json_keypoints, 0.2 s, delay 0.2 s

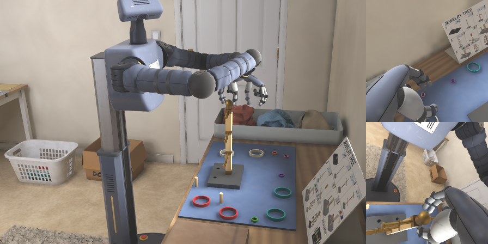R 435 -3 372, -1 1 -100, -84 55 1, 35, tips 14 22 125, 23 72 126, 6 72 125, -10 40 66, -22 39 60. L 530 186 311, -3 -29 -96, -100 9 0, 38, tips 15 -21 125, 24 -73 126, 6 -73 125, -10 -40 66, -22 -39 60. Base. Camera 655 -1616 892, -24 91 -35, 97 24 -4
{"right": {"points": [435.8, -4.4, 492.2, 458.2, -18.3, 371.9, 412.1, 12.0, 372.5], "thumb": [14.4, 21.6, 124.5], "index": [23.5, 72.0, 125.5], "middle": [6.1, 71.5, 125.2], "ring": [-9.9, 39.8, 65.8], "little": [-21.6, 39.2, 59.9]}, "left": {"points": [533.4, 221.2, 425.5, 501.6, 188.6, 310.9, 558.8, 183.1, 310.9], "thumb": [15.3, -20.6, 124.6], "index": [24.2, -73.3, 125.9], "middle": [6.3, -72.9, 125.2], "ring": [-10.0, -40.4, 66.0], "little": [-21.6, -39.1, 59.9]}, "base": [0.0, 0.0, 0.000]}

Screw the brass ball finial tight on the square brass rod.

{"right": {"points": [435.0, -2.8, 491.9, 454.7, -0.2, 371.9, 414.4, -5.3, 372.0], "thumb": [15.0, 29.7, 124.5], "index": [23.5, 63.0, 125.6], "middle": [6.1, 64.0, 125.2], "ring": [-9.9, 39.9, 65.9], "little": [-21.4, 39.2, 59.9]}, "left": {"points": [533.1, 221.2, 425.4, 501.1, 188.6, 310.8, 558.7, 183.1, 310.8], "thumb": [15.4, -20.1, 124.6], "index": [24.2, -73.9, 125.9], "middle": [6.2, -73.0, 125.2], "ring": [-10.0, -40.4, 65.8], "little": [-21.4, -39.1, 59.9]}}
